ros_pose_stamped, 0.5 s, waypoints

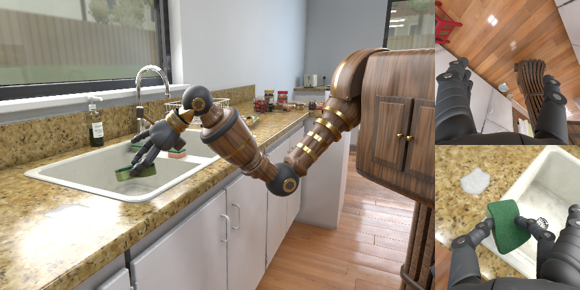R 722 -295 291, 68 -22 -69, -12 -97 19, 39, tips 0 -33 146, 23 100 131, 0 24 148, -23 100 131. L 435 370 329, 0 0 -100, 0 -100 0, 126, tips 0 76 145, 23 -74 147, 0 -74 147, -23 -74 147. Camera 731 478 532, -28 -93 -25, -96 29 -2
right_pose: {position: {x: 0.7216, y: -0.2952, z: 0.2911}, orientation: {x: 0.920, y: -0.018, z: 0.374, w: 0.112}}
right_gripper: {position: 0.0392}
right_thumb: {thumb_x: 0.0000, thumb_y: -0.0333, thumb_z: 0.1457}
right_index: {index_x: 0.0230, index_y: 0.1000, index_z: 0.1311}
right_middle: {middle_x: 0.0000, middle_y: 0.0237, middle_z: 0.1477}
right_ring: {ring_x: -0.0230, ring_y: 0.1000, ring_z: 0.1311}
left_pose: {position: {x: 0.4353, y: 0.3697, z: 0.3292}, orientation: {x: -1.000, y: 0.000, z: 0.000, w: 0.000}}
left_gripper: {position: 0.1261}
left_thumb: {thumb_x: 0.0000, thumb_y: 0.0757, thumb_z: 0.1449}
left_index: {index_x: 0.0230, index_y: -0.0741, index_z: 0.1465}
left_middle: {middle_x: 0.0000, middle_y: -0.0741, middle_z: 0.1465}
left_ring: {ring_x: -0.0230, ring_y: -0.0741, ring_z: 0.1465}

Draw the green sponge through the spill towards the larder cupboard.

right_pose: {position: {x: 0.7864, y: -0.1979, z: 0.2808}, orientation: {x: 0.920, y: -0.017, z: 0.377, w: 0.110}}
right_gripper: {position: 0.0243}
right_thumb: {thumb_x: 0.0000, thumb_y: -0.0288, thumb_z: 0.1451}
right_index: {index_x: 0.0230, index_y: 0.1001, index_z: 0.1310}
right_middle: {middle_x: 0.0000, middle_y: 0.0175, middle_z: 0.1460}
right_ring: {ring_x: -0.0230, ring_y: 0.1001, ring_z: 0.1310}
left_pose: {position: {x: 0.4352, y: 0.3698, z: 0.3292}, orientation: {x: -1.000, y: 0.000, z: 0.001, w: 0.000}}
